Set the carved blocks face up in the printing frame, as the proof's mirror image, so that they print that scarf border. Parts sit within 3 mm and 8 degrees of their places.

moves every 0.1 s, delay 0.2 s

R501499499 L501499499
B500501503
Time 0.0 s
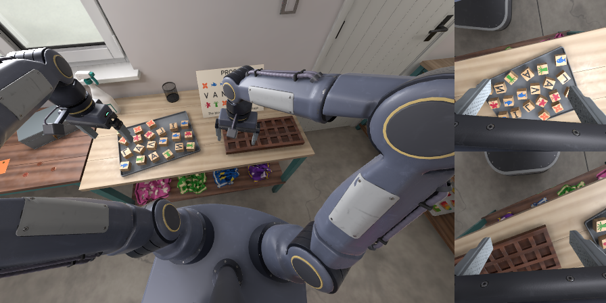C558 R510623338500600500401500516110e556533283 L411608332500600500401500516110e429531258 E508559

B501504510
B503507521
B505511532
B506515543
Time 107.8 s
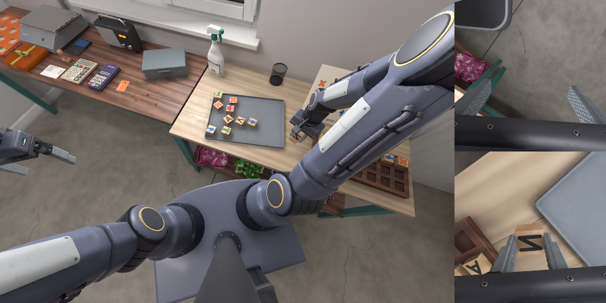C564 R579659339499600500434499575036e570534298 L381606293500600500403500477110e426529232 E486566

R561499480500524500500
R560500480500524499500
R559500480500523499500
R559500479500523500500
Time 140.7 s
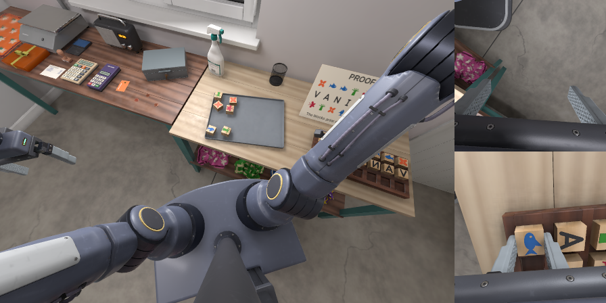C564 R604670319500600500538500592036e577539306 L381606293500600500403500477110e426529232 E486566

R500498500
R500490499
R500481500
R495476501500499500500
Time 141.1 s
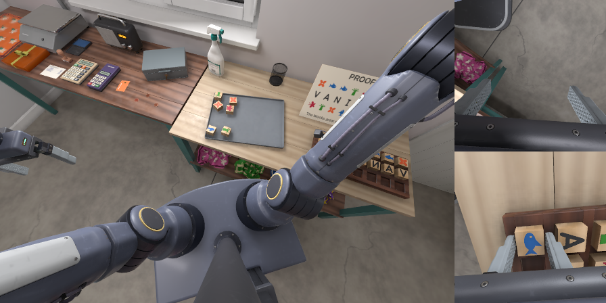C564 R603670319500600500538500592042e576539305 L381606293500600500403500477110e426529232 E486566

R488478504500497500507
R474484508500490500500
R461491513500484500500
R447496518500478500500
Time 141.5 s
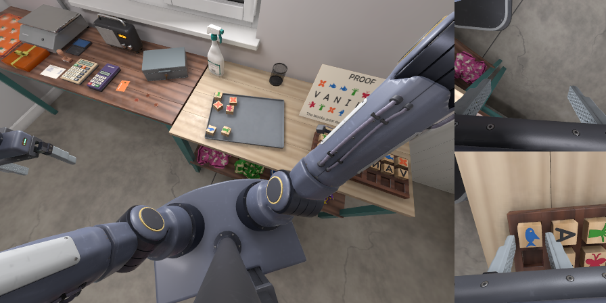C564 R601662320500600500537500593042e572534298 L381606293500600500403500477110e426529232 E486566

R440499521500474500500
R436500522500472501500
R434501523500472501500
R434501523500472501500
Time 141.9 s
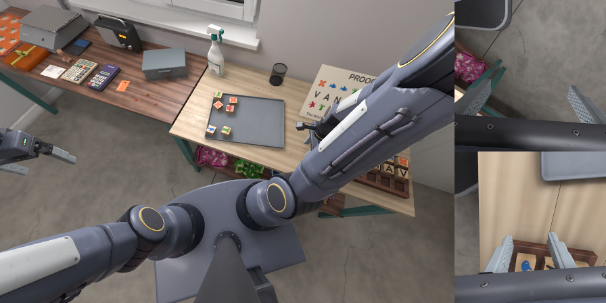C564 R579660328501600500504500600049e565531296 L381606293500600500403500477110e426529232 E486566

R435501522500472500500
R435501522500472500500
R434501523500472501500
R435501523500472501500
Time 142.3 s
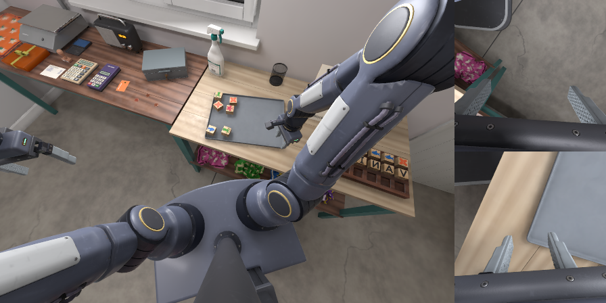C564 R556660337501600500470501595049e557532302 L381606293500600500403500477110e426529232 E486566

R435501523500472501500
R435501522500472501500
R437501522500473501500
R444504520501475501500
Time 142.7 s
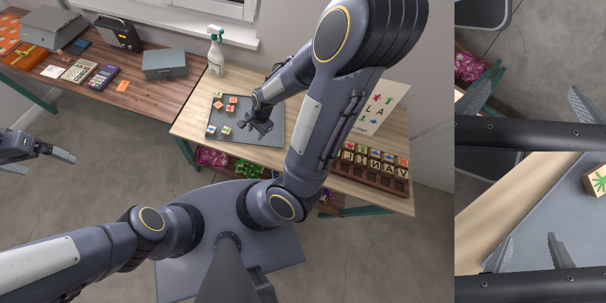C564 R526661348501600499431501573049e540536313 L381607293500600500403500477110e427529231 E486566

R454507516501479501500
R468510511500485501500
R479511507500490501500
R491508503500495501500
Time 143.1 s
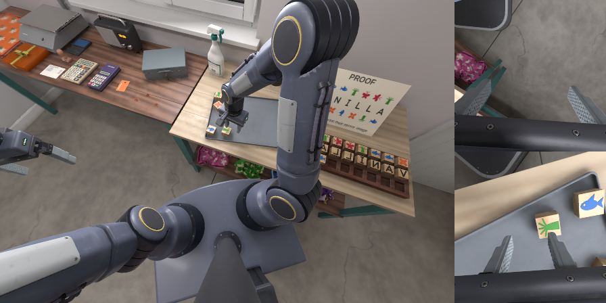C564 R507663355501600500413501549049e532540318 L381607293500600500403500477110e427529231 E486566

hold
hold
hold
hold
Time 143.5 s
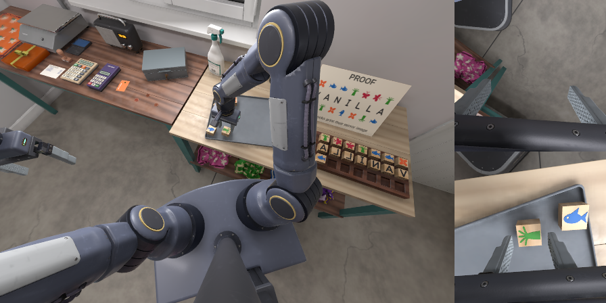C564 R501666357500600500409500541049e528543322 L381607293500600500403500477110e427529231 E486566

hold
hold
R502500499
hold
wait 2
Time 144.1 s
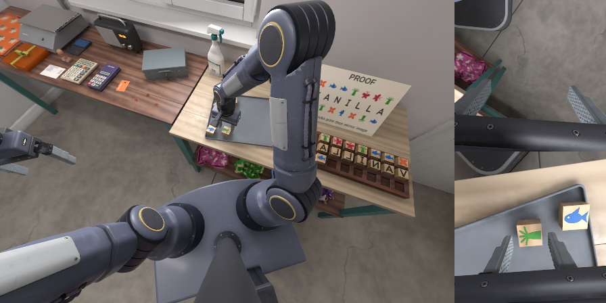C564 R501666357500600500409500541049e528543322 L381607293500600500403500477110e427529231 E486566

R501510500
R501519500
R501518499
R500509500500500500482
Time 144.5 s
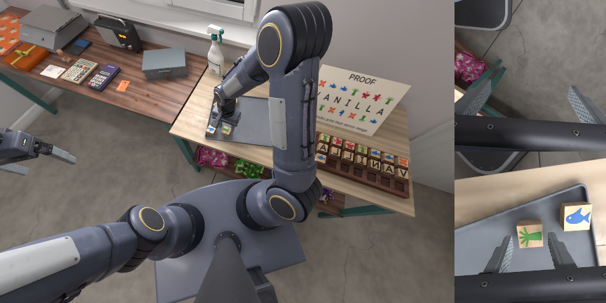C564 R502669357500600500409500541049e528544322 L381607293500600500403500477110e427529232 E486566

hold
hold
R501500499
hold
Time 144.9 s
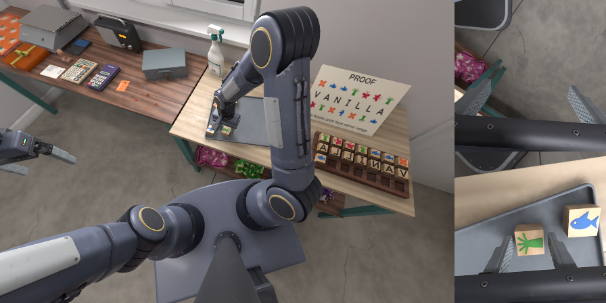C564 R501672357500600500409500541049e526547325 L381607293500600500403500477110e427529231 E486566

hold
R501498499
R501489499
R501479499501500500492
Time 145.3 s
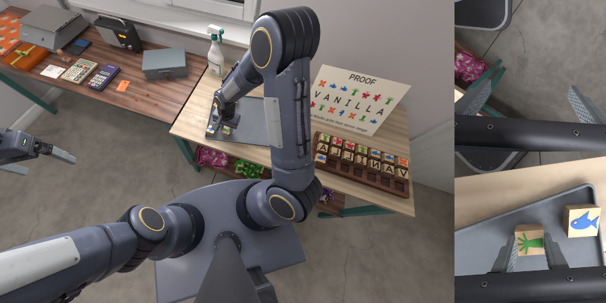C564 R501672357500600500409500541036e526547325 L381607293500600500403500477110e427529231 E486566

R502472499
R505472498
R515477495499505500500
R526485490499510500504
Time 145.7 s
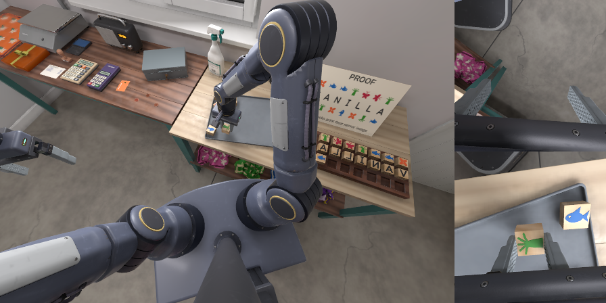C564 R502664357500600501409500541036e528543321 L381607293500600500403500477110e427529231 E486566

R540492485500517500500
R550497482500521500500
R558499480500523500500
R561500478500523500500
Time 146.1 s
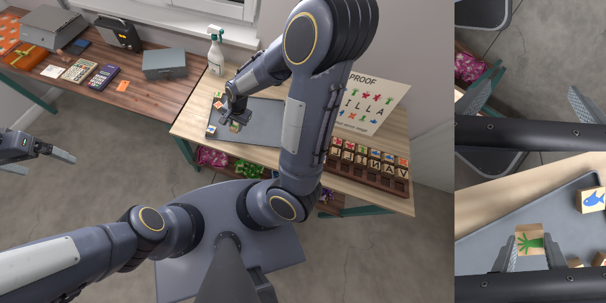C564 R514659353500600500417500556036e536537314 L381607293500600500403500477110e427529231 E486566

R561499477500522500500
R563499477500523500500
R562500478500523499500
R561500478500523499500
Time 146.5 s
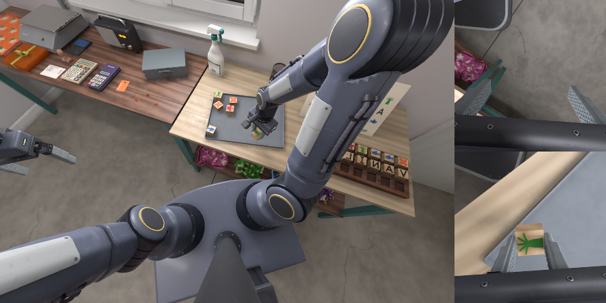C564 R538659343499600500439499579036e549533307 L381607293500600500403500477110e427529232 E486566

R561500477500523499500
R563499477500523500500
R562499478500523499500
R563500478499523499500
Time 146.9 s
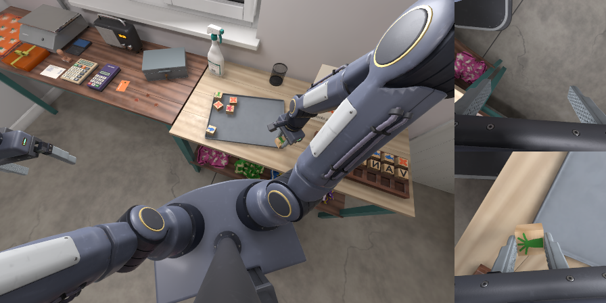C564 R563659334499600500468499595036e560531298 L381607293500600500403500477110e426529232 E486566

R562500479499523499500
R563500479500523500500
R563499478500523499500
R560500478500522499500
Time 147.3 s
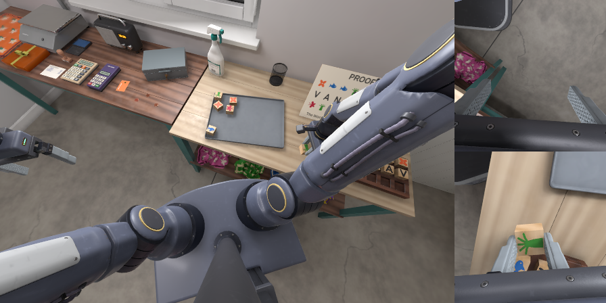C564 R591659323499600500505500600036e569532292 L381606293500600500403500477110e426529232 E486566

R552502481500520499500
R541505485500516500500
R528508490500511500500
R517509494500507500500
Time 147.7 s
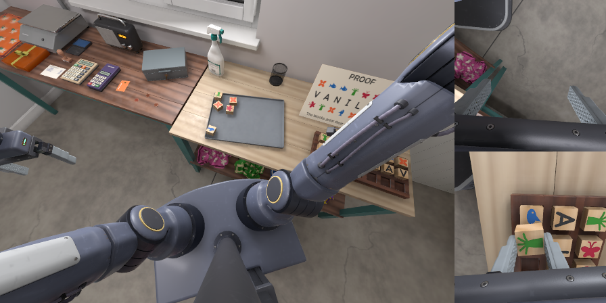C564 R610659316500600500530500595036e573534296 L381606293500600500403500477110e426529232 E486566

R508506497
R503502499500501499500
hold
hold
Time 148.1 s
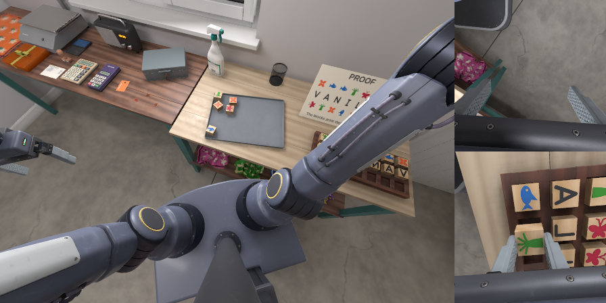C564 R617662313500600500538500592036e577538301 L381606293500600500403500477110e426529232 E486566

hold
hold
R499499500
R498499500
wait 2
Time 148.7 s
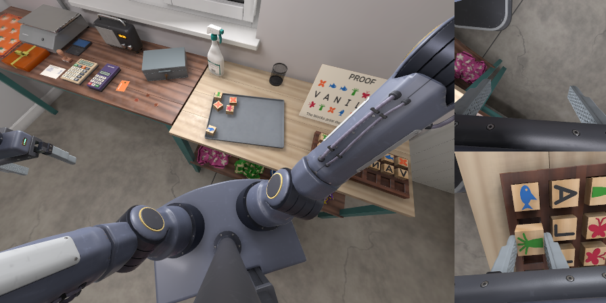C564 R616662314500600500539500592036e577538301 L381606293500600500403500477110e426529232 E486566

hold
R501506499
R501512499
R501514499
R500511499
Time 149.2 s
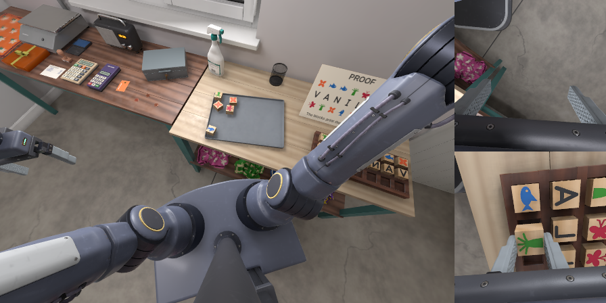C564 R616664314500600500539500592036e577538302 L381606293500600500403500477110e426529232 E486566

R500509499
R500508499
R500506500
R500505500500500500510
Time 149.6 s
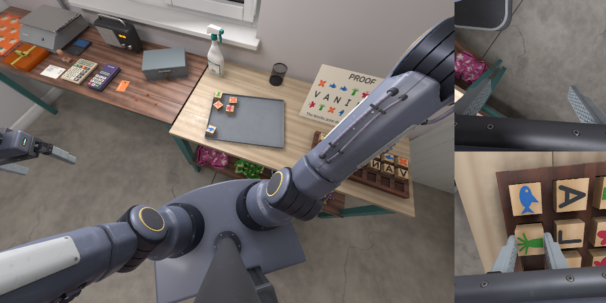C564 R617669313500600500539500592036e580541306 L381606293500600500403500477110e426529232 E486566

R500502500500500500506
hold
hold
R500498499
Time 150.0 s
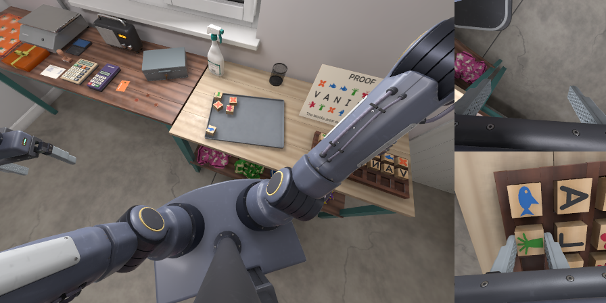C564 R617670314500600500539500592044e581542307 L381606293500600500403500477110e426529232 E486566

R500490499
R499481500
R495476503500499500500
R490478507500497500507
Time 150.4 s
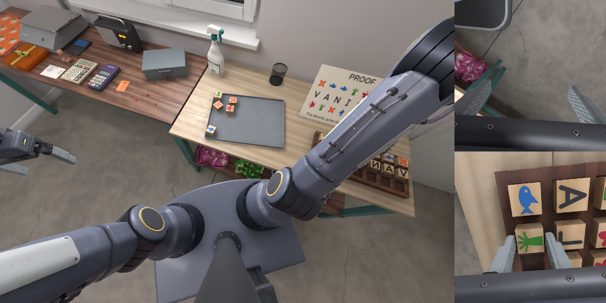C564 R616667314500600500539500592042e579540304 L381606293500600500403500477110e426529232 E486566

R479483516500490500500
R468490526500484500500
R456496535500478501500
R449499541500474500500
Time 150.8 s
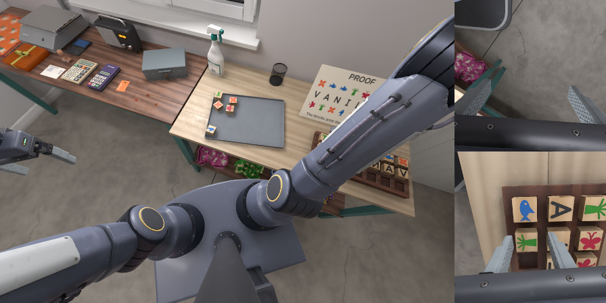C564 R611660318500600500530500595049e574536300 L381606293500600500403500477110e426529232 E486566

R446501543500472500500
R446501543500472500500
R447501542500473501500
R446500543500473501500
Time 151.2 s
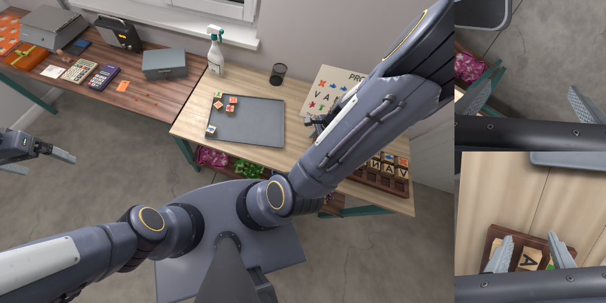C564 R588660338500600500489500599049e566535304 L381606293500600500403500477110e426529232 E486566

R446500543500473500500
R447500542501473500500
R446501543501472501500
R447501543500472501500
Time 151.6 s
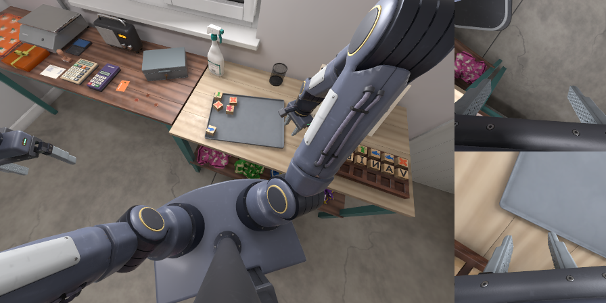C564 R569660354501600499457501590049e559536311 L381606293500600500403500477110e426529231 E486566

R447501543500472500500
R446500544501472500500
R447500543501473501500
R448500542500473501500
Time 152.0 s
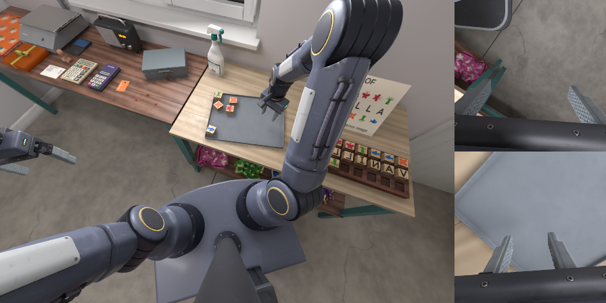C564 R548661372501600499425501566049e550541321 L381607293500600500403500477110e426529231 E486566

R447501542500472501500
R447501542501473500500
R454504537501475500500
R462507530501479500500
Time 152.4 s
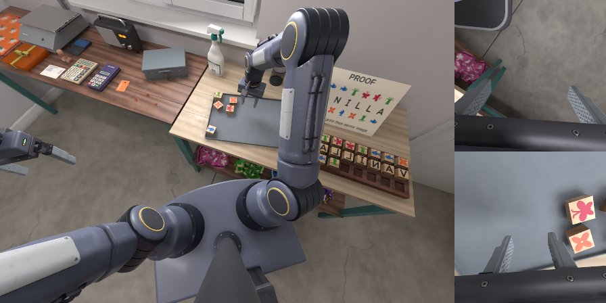C564 R524661392500600499404500529049e539552334 L381607293500600500403500477110e427529231 E486566

R475510521501485501500
R483511514500490501500
R493508507
hold
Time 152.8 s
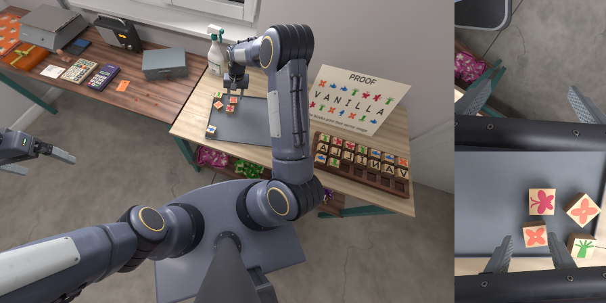C564 R512665402500600499400500505049e533562341 L381607292500600500403500477110e427529231 E486566

R501499500501500500500
hold
R500501499
R501509499
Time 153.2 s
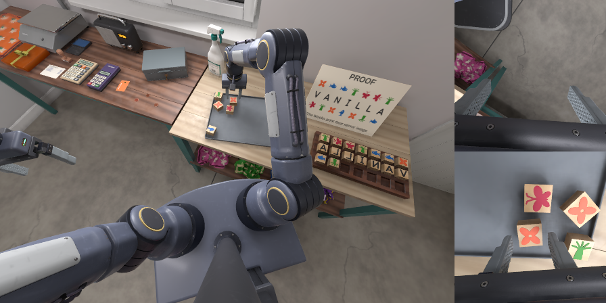C564 R511666403500600500400500504049e532563342 L381607292500600500403500477110e427529231 E486566

R501518499
R501517499
R500510500501500500482
hold
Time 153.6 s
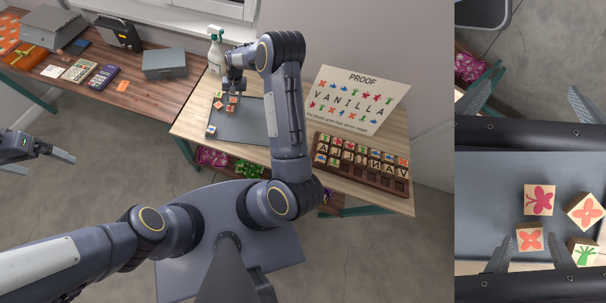C564 R511671403500600500400500504049e532565343 L381607292500600500403500477110e427529231 E486566

hold
hold
hold
hold
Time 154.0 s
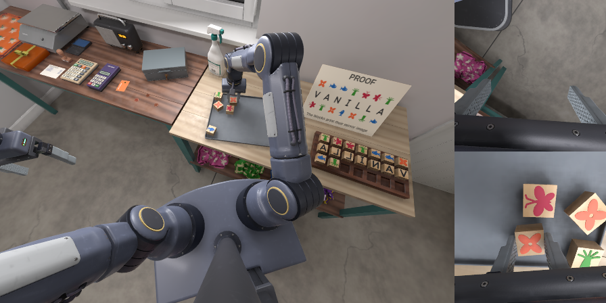C564 R511673403500600500400500504036e531566343 L381607292500600500403500477110e427529231 E486566

R501498499500500501493
R501489499
R501479499
R501471498
R504471496
R513476490500501500500
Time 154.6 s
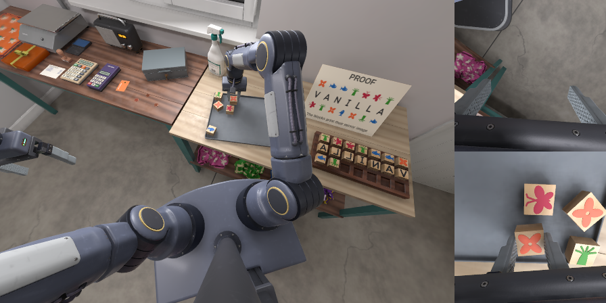C564 R511669403499600501400499504036e532564342 L381607292500600500403500477110e427529231 E486566

R523484483500502500500
R534492474500503500500
R542497467499504500500
R549499462499505499500
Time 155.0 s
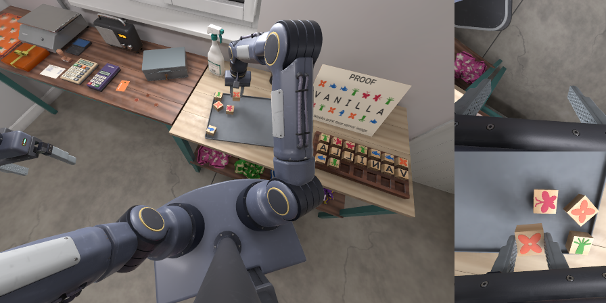C564 R517659398499600501400499506036e539554335 L381607292500600500403500477110e427529231 E486566

R552499460500505499500
R552499460500504500500
R552500460499504500500
R554500459499504500500
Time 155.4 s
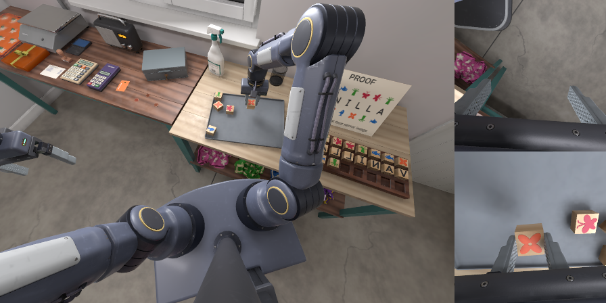C564 R534659384500600501401500512036e547546328 L381607293500600500403500477110e427529231 E486566

R553499459500505500500
R553499459500505500500
R552499459500504500500
R552500460499504499500
